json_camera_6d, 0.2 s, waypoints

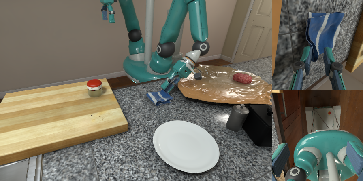R -147 -368 839, -1 85 53, -47 -47 75, 96. L 143 -14 744, -63 76 16, -66 -42 -62, 22. Camera 420, 1 -85 -53
{"right": {"position": [-0.147, -0.368, 0.839], "rotation": [-0.882, 0.245, -0.403, -0.472, -0.468, 0.747], "gripper": 0.096}, "left": {"position": [0.143, -0.014, 0.744], "rotation": [0.404, 0.492, -0.772, -0.665, -0.422, -0.616], "gripper": 0.022}}

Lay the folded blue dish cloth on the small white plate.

{"right": {"position": [-0.148, -0.368, 0.840], "rotation": [-0.882, 0.244, -0.404, -0.472, -0.467, 0.748], "gripper": 0.096}, "left": {"position": [0.148, -0.044, 0.725], "rotation": [0.430, 0.493, -0.756, -0.801, -0.178, -0.571], "gripper": 0.026}}
